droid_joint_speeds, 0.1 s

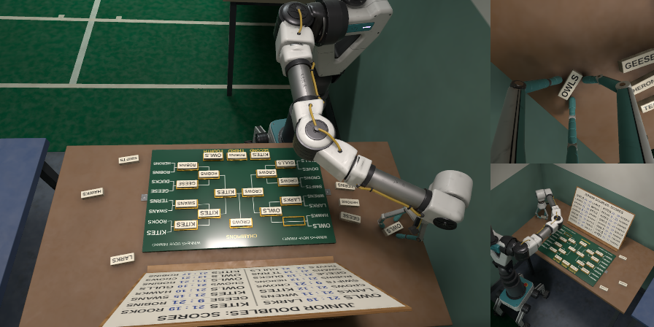R joints 88 13 -82 62 -101 92 37, 653 21 817, 0 0 -100, -98 -20 0, 49, tips 0 -31 200, 27 16 199, -27 16 199. Torso joints 271. Base. Camera 825 -595 1743, -47 18 -87, 24 97 8

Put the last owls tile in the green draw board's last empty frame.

[0.00, 0.00, 0.00, 0.00, 0.00, 0.00, 0.00, 0.73, 0.000, 0.029, 0.004, -0.019, -0.015, 0.000, 0.018, -0.010, 0.000, 0.000, 0.000, 0.000, 0.00]
